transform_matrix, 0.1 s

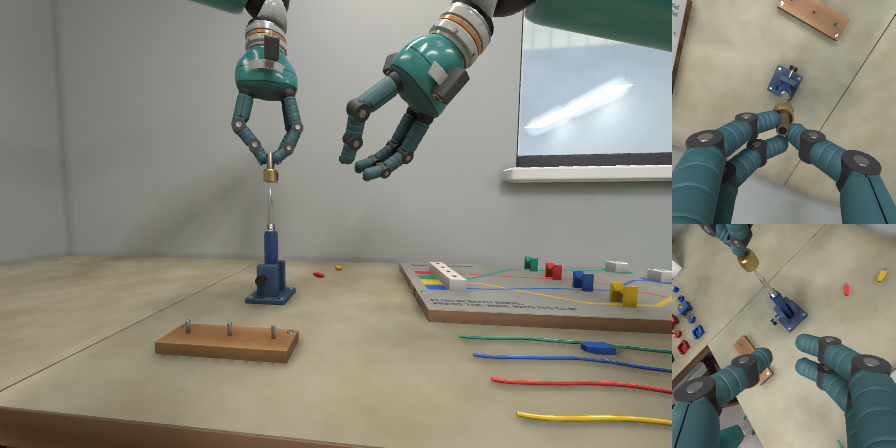R 515 19 184, 19 65 -74, 75 -58 -32, 19, tips 0 -19 146, 12 18 147, -12 17 146. L 563 158 204, 0 -1 -100, -40 92 -1, 0, tips 0 10 145, 12 -11 146, -12 -3 145. Base. Camera 188 11 122, 99 12 -6, 12 -99 0
right matrix: 0.634 0.750 0.186 0.515 0.497 -0.580 0.646 0.019 0.592 -0.318 -0.740 0.184; gripper: 0.019; thumb: 0.000 -0.019 0.146; index: 0.012 0.018 0.147; middle: -0.012 0.017 0.146
left matrix: -0.918 -0.396 -0.003 0.563 -0.396 0.918 -0.012 0.158 0.008 -0.009 -1.000 0.204; gripper: 0.000; thumb: 0.000 0.010 0.145; index: 0.012 -0.011 0.146; middle: -0.012 -0.003 0.145
base: 0.000 0.000 0.000

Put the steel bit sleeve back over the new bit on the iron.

left matrix: -0.918 -0.396 -0.004 0.563 -0.396 0.918 -0.010 0.159 0.007 -0.008 -1.000 0.202; thumb: 0.000 0.006 0.143; index: 0.012 -0.004 0.143
